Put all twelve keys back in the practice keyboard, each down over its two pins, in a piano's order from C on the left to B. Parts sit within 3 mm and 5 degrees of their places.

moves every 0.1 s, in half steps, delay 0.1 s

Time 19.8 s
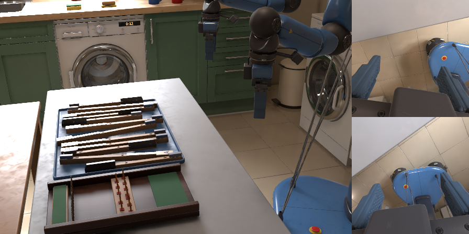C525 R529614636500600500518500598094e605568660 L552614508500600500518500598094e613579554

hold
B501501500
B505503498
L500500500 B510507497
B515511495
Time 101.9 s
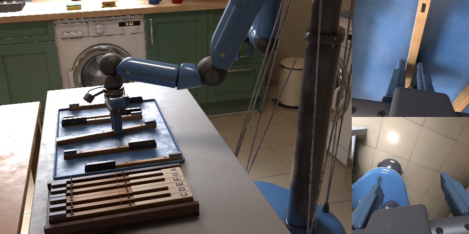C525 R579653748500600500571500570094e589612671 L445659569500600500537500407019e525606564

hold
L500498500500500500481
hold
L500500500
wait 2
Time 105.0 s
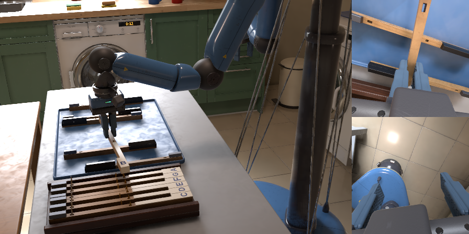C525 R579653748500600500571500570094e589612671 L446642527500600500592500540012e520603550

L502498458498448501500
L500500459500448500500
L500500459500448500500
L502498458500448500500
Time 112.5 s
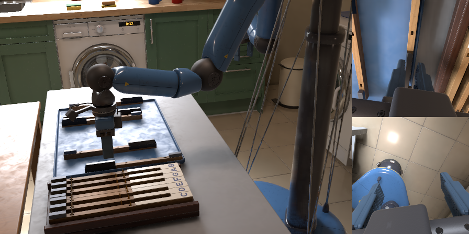C525 R579653748500600500571500570094e589612671 L447650511500600500519500402019e519602544

L499514503500492500500
hold
L500500500
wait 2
L502504499
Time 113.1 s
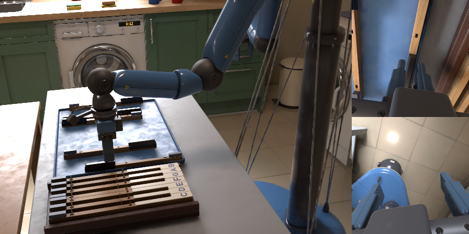C525 R579653748500600500571500570094e589612671 L447652512500600500522500403019e519602544

L502508499
L502510499
L502512499
L502514499
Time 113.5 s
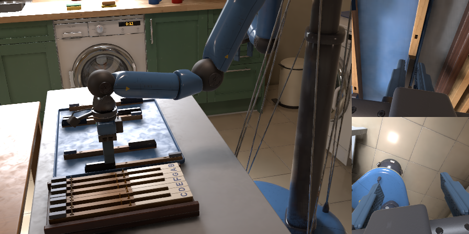C525 R579653748500600500571500570094e589612671 L447654511500600500522500402019e520602544

L500512500
L500508500
L500504500
L500502500
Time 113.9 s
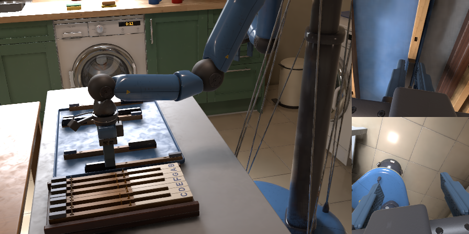C525 R579653748500600500571500570094e589612671 L447656511500600500522500402019e520602545

hold
hold
L500498500500500500481
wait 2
L500500500
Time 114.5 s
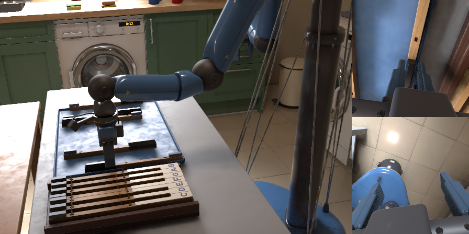C525 R579653748500600500571500570094e589612671 L447657511500600500522500402019e520602545

hold
hold
L500498500
L500486500
L500470500
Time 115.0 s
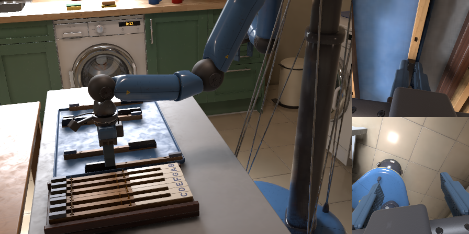C525 R579653748500600500571500570094e589612671 L447656511500600500522500402011e520602545

L500460500
L502454499500502500500
L505456493500506500500
L508462482500514500500
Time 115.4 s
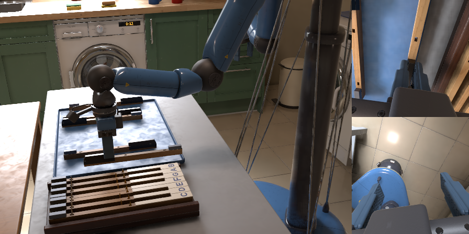C525 R579653748500600500571500570094e589612671 L447647511499600500521500402011e519602544

L513470474500528500500
L517478468501542497500
L517484468501548497500
L515488469500550500500
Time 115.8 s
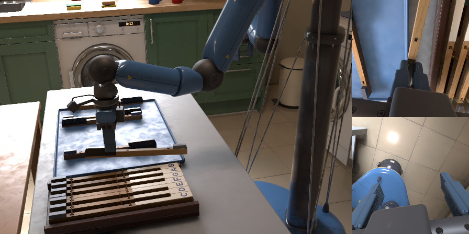C525 R579653748500600500571500570094e589612671 L450641505500600500496500400011e519601541

L516492471500552500500
L516494471500552500500
L514496472500550500500
L515496473499550498500
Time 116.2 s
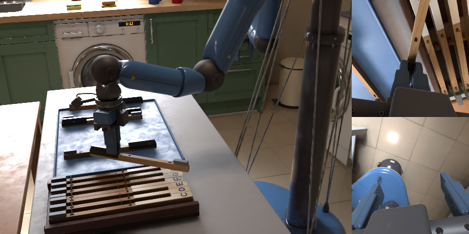C525 R579653748500600500571500570094e589612671 L454640499500600500457500410011e520601538

L515498473499552498500
L513498474500552500500
L513498474500550500500
L513500474500550500500
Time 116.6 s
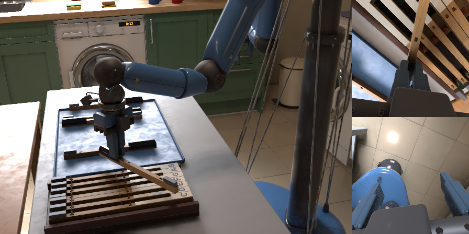C525 R579653748500600500571500570094e589612671 L457640493500600500426500433011e521600536

L513500474500552500500
L513498477499552498500
L513498477499552498500
L513498474500552500500
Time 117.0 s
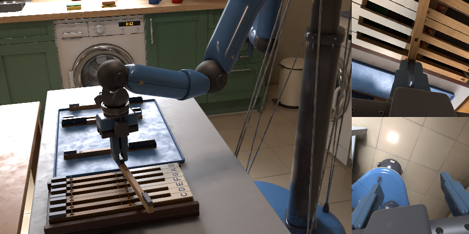C525 R579653748500600500571500570094e589612671 L459640487500600500405500467011e521600534

L513498474498552501500
L513498474498552501500
L513500474500552500500
L513500474500550500500
